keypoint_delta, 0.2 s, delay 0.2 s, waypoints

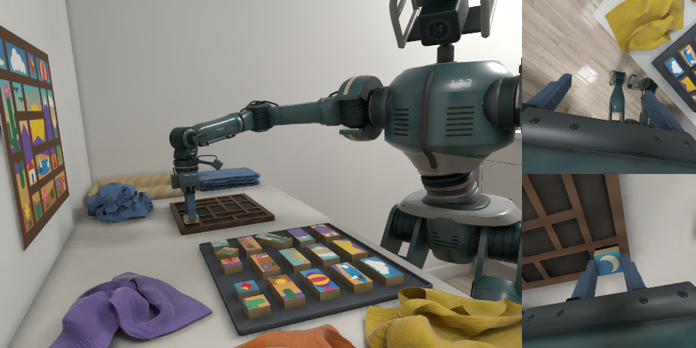R -212 290 1028, 0 100 -1, 32 -1 -95, 36. L 413 42 501, 0 100 0, -74 0 67, 110. Base. Camera 338, -1 18 98, 100 6 0

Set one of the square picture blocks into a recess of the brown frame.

R500509500502500497498500505 L500500500 B499500500
